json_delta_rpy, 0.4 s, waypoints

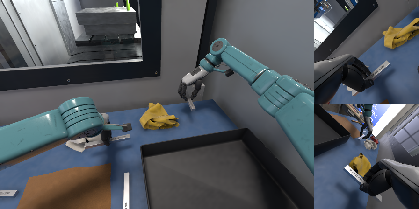R 612 -393 100, 0 0 -100, 32 95 0, 10, tips 15 34 124, 19 59 125, 4 59 125. L 557 -27 71, 0 0 -100, -99 15 0, 10, tips 15 -35 124, 22 -59 125, 5 -60 125. Base. Head -26 37. Camera 195 -38 465, 72 -35 -61, -43 -90 0

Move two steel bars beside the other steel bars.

{"right": {"position": {"x": 13.2, "y": 49.9, "z": 31.6}, "rotation": {"roll": 0.3, "pitch": -0.1, "yaw": -11.8}, "grip": 0.00, "thumb": {"thumb_x": 3.2, "thumb_y": 27.6, "thumb_z": -12.7}, "index": {"index_x": 0.5, "index_y": -18.4, "index_z": -7.8}, "middle": {"middle_x": 0.5, "middle_y": -9.1, "middle_z": -4.8}}, "left": {"position": {"x": -25.7, "y": 9.7, "z": 14.4}, "rotation": {"roll": 0.1, "pitch": 0.2, "yaw": 4.2}, "grip": 0.00, "thumb": {"thumb_x": 2.8, "thumb_y": -26.5, "thumb_z": -11.8}, "index": {"index_x": -1.7, "index_y": 18.3, "index_z": -7.7}, "middle": {"middle_x": -0.7, "middle_y": 9.4, "middle_z": -4.5}}}
